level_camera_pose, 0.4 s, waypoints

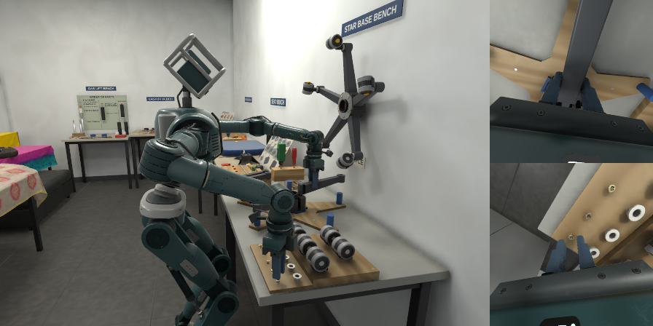R 89 461 685, 1 100 0, 48 -1 88, 20. L 304 390 1237, 1 100 0, 19 0 -98, 33. Base. Camera 500, 0 23 97, 100 0 0
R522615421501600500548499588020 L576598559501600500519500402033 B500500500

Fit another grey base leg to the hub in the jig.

L576599559501600500519500402001
